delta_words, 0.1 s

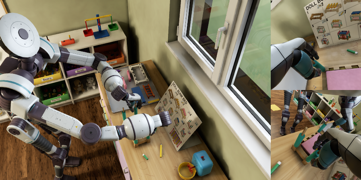R 19 1432 1011, 0 100 1, -71 -1 71, 35, tips 21 30 153, 34 86 155, 9 86 155. L -65 1427 1218, 0 100 -3, -74 -2 -67, 35, tips 22 -30 153, 34 -86 155, 9 -86 154. Base. Camera 1564, -3 71 70, 100 5 0

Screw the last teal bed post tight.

R up 2 away 1 tipnear 1 ccw 8 open 1t500499500 L left 1 up 1 tipaway 1 ccw 8t500500500i500500499m500500500 B500500500
